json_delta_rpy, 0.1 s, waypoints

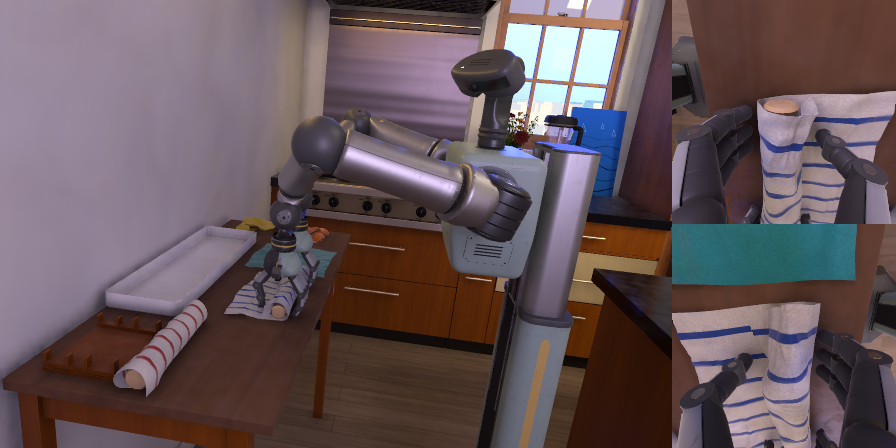R 514 -109 23, -1 0 -100, -100 1 1, 73, tips 0 -46 145, 23 45 147, 0 45 147, -23 45 147. L 510 73 24, 0 0 -100, 100 -1 0, 73, tips 0 46 145, 23 -44 147, 0 -45 147, -23 -45 147. Base. Camera 268 1154 545, 11 -96 -27, -99 -13 8

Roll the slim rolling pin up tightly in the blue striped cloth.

{"right": {"position": {"x": 0.7, "y": -0.2, "z": -3.1}, "grip": 0.59, "thumb": {"thumb_x": 0.0, "thumb_y": -0.2, "thumb_z": 0.1}, "index": {"index_x": 0.0, "index_y": 0.1, "index_z": -0.1}, "middle": {"middle_x": 0.0, "middle_y": 0.4, "middle_z": 0.0}, "ring": {"ring_x": 0.0, "ring_y": 0.3, "ring_z": 0.5}}, "left": {"position": {"x": 0.3, "y": -0.4, "z": -2.0}, "rotation": {"roll": -0.1, "pitch": 0.4, "yaw": 0.0}, "grip": 0.59, "thumb": {"thumb_x": 0.0, "thumb_y": 0.4, "thumb_z": 0.0}, "index": {"index_x": 0.0, "index_y": -0.4, "index_z": 0.0}, "middle": {"middle_x": 0.0, "middle_y": -0.8, "middle_z": 0.3}, "ring": {"ring_x": 0.0, "ring_y": -0.4, "ring_z": 0.0}}, "base": {"forward": 0.2, "left": 0.4, "turn_left": 0.0}}
